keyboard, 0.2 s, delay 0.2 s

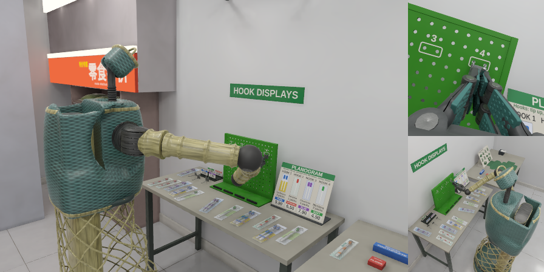R 373 537 1801, 70 -28 65, 68 0 -73, 2. Base. Camera 798, 0 21 98, 100 -2 0

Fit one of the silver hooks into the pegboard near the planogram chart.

> f1 z39
